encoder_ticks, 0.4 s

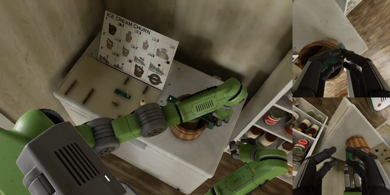R joints 18 -3 71 53 153 141 -24, 574 -244 276, 27 36 -89, -80 60 0, 22, tips 18 -19 147, 18 19 147, -18 19 147, -18 -19 147. L joints -29 58 21 21 137 123 -132, 630 -100 241, 0 0 -100, -47 -88 0, 2, tips 19 6 146, 18 -12 147, -18 -7 146, -18 12 146. Torso joints 836. Base. Camera 97 -167 1370, 32 29 -90, 66 -75 0
2253,2016,2860,2646,3785,3648,1780,22,18,-19,147,18,19,147,-18,19,147,-18,-19,147,1724,2703,2282,2286,3611,3446,544,2,19,6,146,18,-12,147,-18,-7,146,-18,12,146,836,0,0,2048

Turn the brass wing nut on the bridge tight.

2252,2018,2858,2644,3786,3646,1780,22,18,-19,147,18,19,147,-18,19,147,-18,-19,147,1725,2718,2226,2373,3564,3523,1095,15,19,15,146,18,-16,147,-18,-15,147,-18,16,147,836,0,0,2048
